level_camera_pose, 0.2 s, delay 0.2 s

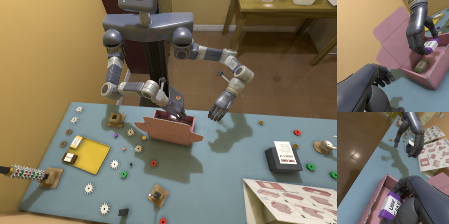R -4 761 414, -1 100 0, 96 1 -29, 61, tips 15 8 125, 21 84 125, 4 83 125, -13 83 122, -27 81 109. L 207 729 396, -21 95 -23, 63 31 71, 62, tips 15 -8 124, 21 -85 126, 4 -85 125, -13 -85 122, -28 -88 109. Base. Camera 1641, -5 87 49, 100 6 0
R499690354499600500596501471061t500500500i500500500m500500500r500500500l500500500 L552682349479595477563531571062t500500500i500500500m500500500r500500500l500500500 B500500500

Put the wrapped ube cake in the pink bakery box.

R507705349500600500597500476046t500505500i500497500m500498500r500499500
